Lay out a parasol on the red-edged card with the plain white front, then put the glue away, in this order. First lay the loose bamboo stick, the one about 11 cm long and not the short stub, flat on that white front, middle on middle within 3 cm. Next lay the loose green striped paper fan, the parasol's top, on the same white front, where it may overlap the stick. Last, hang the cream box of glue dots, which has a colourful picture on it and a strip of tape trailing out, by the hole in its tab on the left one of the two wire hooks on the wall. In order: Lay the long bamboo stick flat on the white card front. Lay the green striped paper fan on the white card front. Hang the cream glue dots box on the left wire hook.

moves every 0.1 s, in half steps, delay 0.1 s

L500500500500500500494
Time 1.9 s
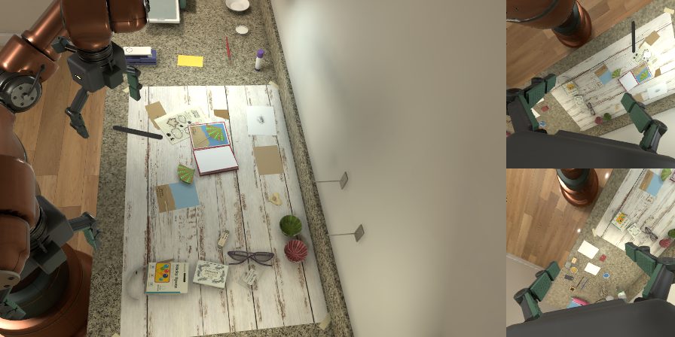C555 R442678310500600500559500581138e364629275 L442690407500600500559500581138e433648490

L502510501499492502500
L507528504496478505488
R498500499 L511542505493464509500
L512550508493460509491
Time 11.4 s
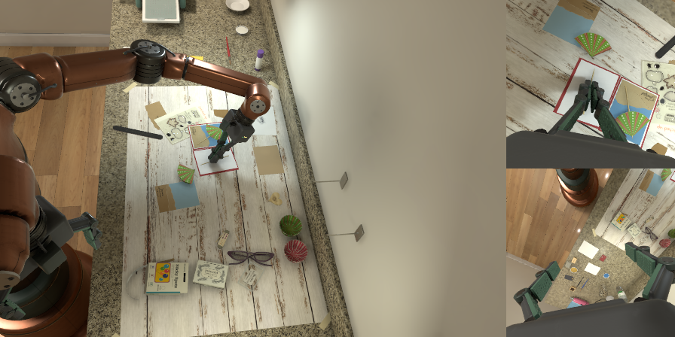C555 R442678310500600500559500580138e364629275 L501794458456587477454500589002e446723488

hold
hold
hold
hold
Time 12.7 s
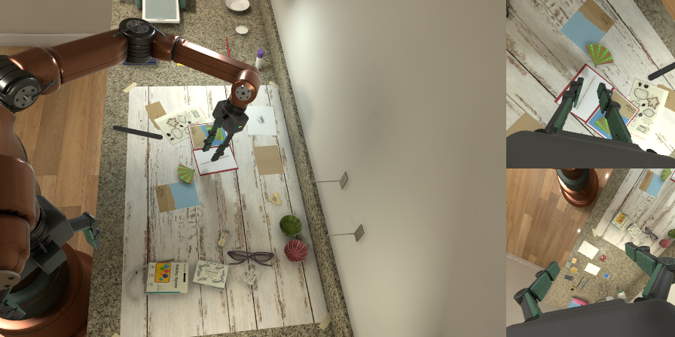C555 R442678310500600500559500580138e364629275 L498782456470593478431494572037e437713500

L464494471515462490513e458482532
L462498471517462490500
L462502471517460490513
L462502471517460490500
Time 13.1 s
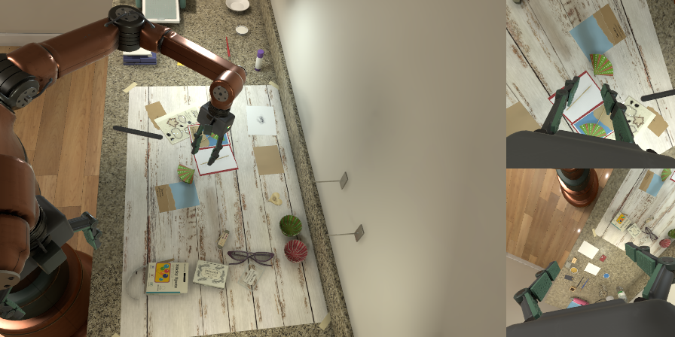C555 R442678310500600500559500580138e364629275 L492781451482597483415493552054e429708506

L464504471515460490511
L464504471515460490500
L464504471517460490500
L464502471517462490500
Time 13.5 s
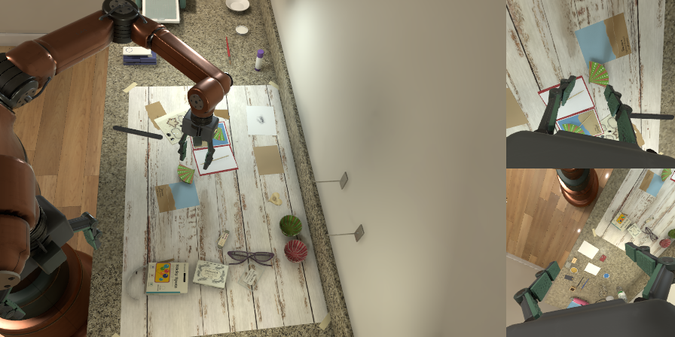C555 R442678310500600500559500580138e364629275 L485781445492599490404495527068e426704509

L466502472515464492500
L476502481510476494500
L488500490505488497500
hold
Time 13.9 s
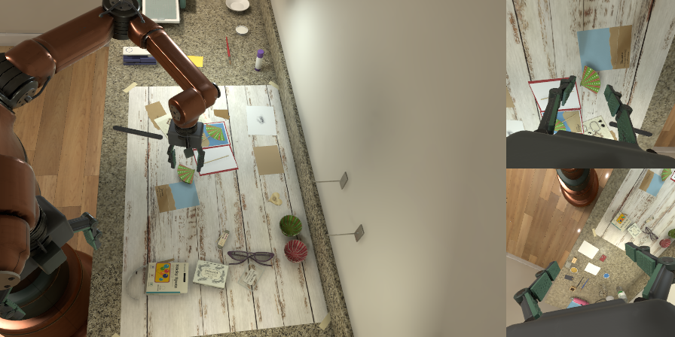C555 R442678310500600500559500580138e364629275 L479782441500600499400500505068e427701508

hold
hold
L498522499
L498542499
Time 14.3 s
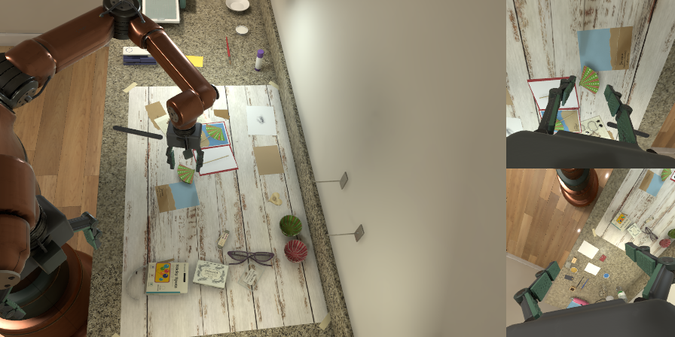C555 R442678310500600500559500581138e364629275 L479782440500600500400500504068e427701508

L496554499e499534498
L498548499
L496540499
L498530499
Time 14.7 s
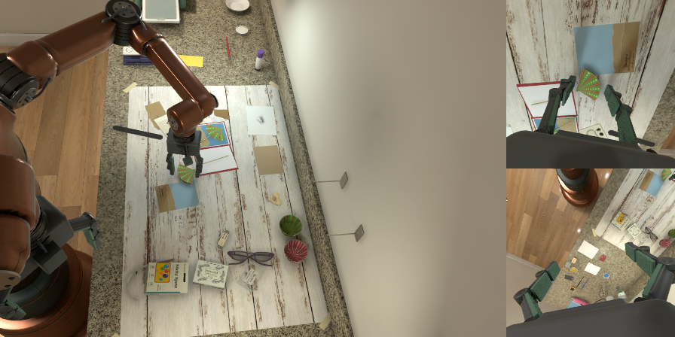C555 R442678310500600500559500580138e364629275 L478792440500600500400500504068e427706508

L498518499
hold
hold
hold
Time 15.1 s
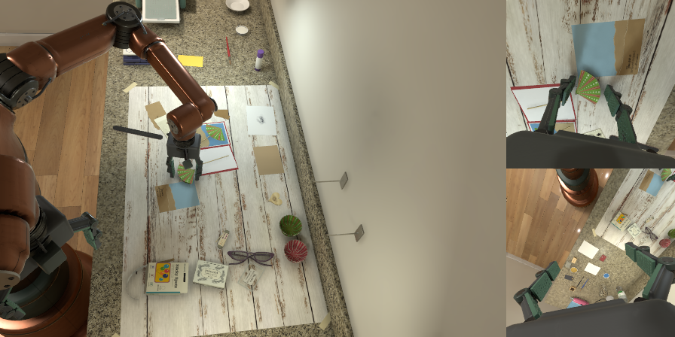C555 R442678310500600500559500580138e364629275 L478795440500600500400500504068e427708507

L500498500500500500477
hold
hold
hold
hold
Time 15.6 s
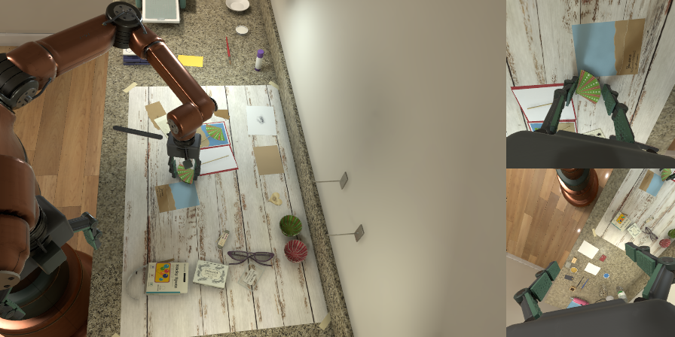C555 R442678310500600500559500580138e364629275 L478795440500600500400500504054e427708507

hold
hold
L498500499500500500490
hold
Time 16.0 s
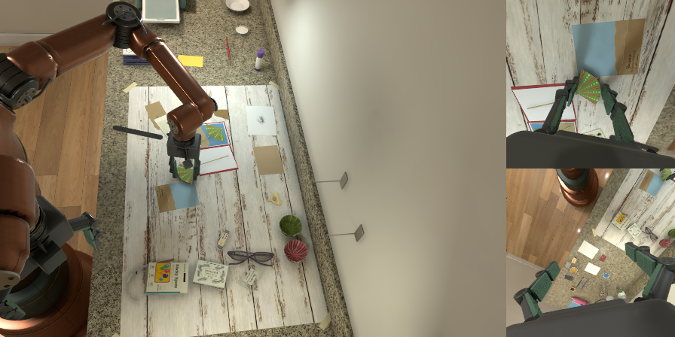C555 R442678310500600500559500580138e364629275 L478795440500600500400500504053e427708507

hold
hold
hold
L500480500
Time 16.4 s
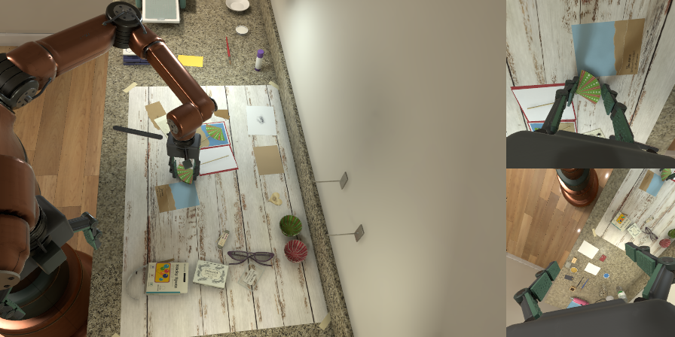C555 R442678310500600500559500580138e364629275 L478795440500600500400500504053e427708507

L503460503
L521434514500504500500
L541426530500506500500
L570442548500506500500
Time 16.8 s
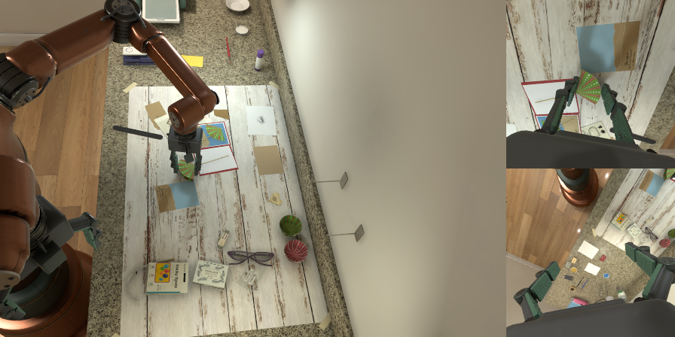C555 R442678310500600500559500580138e364629275 L481786442500600500400500505053e427704508

L591470563500506500500
L601496570500506500500e525508484
L601512570501508498500e526522482
L580538556502506499500
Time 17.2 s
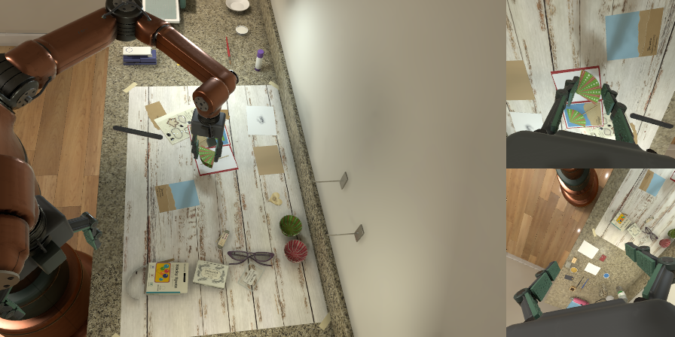C555 R442678310500600500559500580138e364629275 L497781453499600499400499509053e430701507

L556560538503506497500
L528564520
L510552507
L500530500
